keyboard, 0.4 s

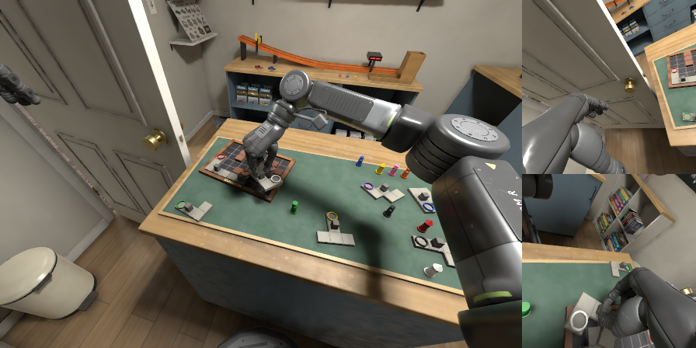R 5 369 383, -1 100 0, -85 -1 -52, 3, tips 15 34 124, 16 59 125, 7 45 63, -10 43 56, -22 42 51. L -372 139 256, 0 100 0, 14 0 -99, 96, tips 15 12 123, 21 -106 124, 4 -106 125, -13 -107 122, -28 -104 102. Base. Camera 1329, 1 70 71, 100 -1 0

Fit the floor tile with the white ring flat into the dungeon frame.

R> a5 f3 w7 q16 x3
